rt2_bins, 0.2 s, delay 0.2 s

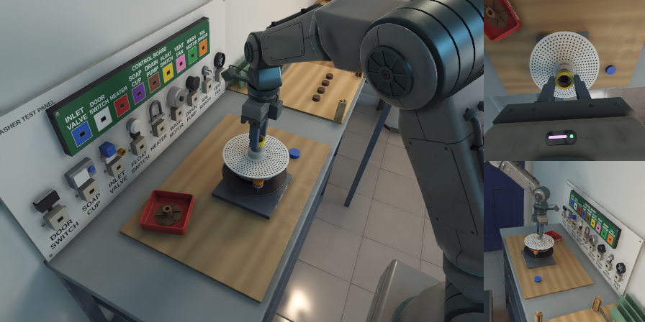R 547 -187 1030, 0 0 -100, 11 -99 0, 37. Base. Camera 275 358 1527, 36 -63 -69, -85 -53 4

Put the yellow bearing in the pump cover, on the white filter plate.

0 128 128 124 128 128 128 255 128 128 128
